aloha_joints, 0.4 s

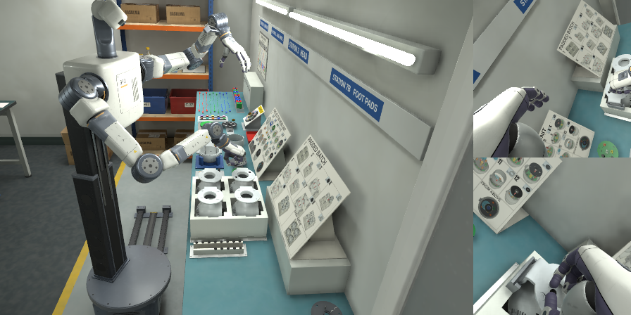R joints 43 4 -60 86 18 -71 34, 560 105 190, 4 2 -100, 87 49 4, 1, tips 17 34 106, 19 56 108, 7 44 70, -10 40 63, -21 40 57. L joints 80 72 -38 111 92 -95 15, 470 343 572, 0 0 -100, -93 38 0, 96, tips 15 21 118, 21 -114 119, 4 -115 121, -13 -115 117, -28 -113 96. Torso joints 861. Base. Camera 858 -1173 929, -20 86 -47, 97 24 4
[1.394, 1.255, -0.666, 1.929, 1.607, -1.657, 0.270, 1.00, 0.015, 0.021, 0.118, 0.021, -0.114, 0.119, 0.004, -0.115, 0.121, -0.013, -0.115, 0.117, -0.028, -0.113, 0.096, 0.752, 0.077, -1.050, 1.499, 0.316, -1.233, 0.590, 0.01, 0.017, 0.034, 0.106, 0.019, 0.056, 0.108, 0.007, 0.044, 0.070, -0.010, 0.040, 0.063, -0.021, 0.040, 0.057, 0.861, 0.000, 0.000, 0.000]

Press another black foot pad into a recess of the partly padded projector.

[1.394, 1.255, -0.666, 1.928, 1.607, -1.657, 0.271, 1.00, 0.015, 0.021, 0.118, 0.021, -0.115, 0.118, 0.004, -0.116, 0.120, -0.013, -0.115, 0.117, -0.028, -0.113, 0.096, 0.733, 0.073, -1.056, 1.455, 0.308, -1.183, 0.585, 0.00, 0.017, 0.036, 0.106, 0.019, 0.056, 0.107, 0.007, 0.044, 0.071, -0.010, 0.040, 0.063, -0.021, 0.040, 0.056, 0.861, 0.000, 0.000, 0.000]
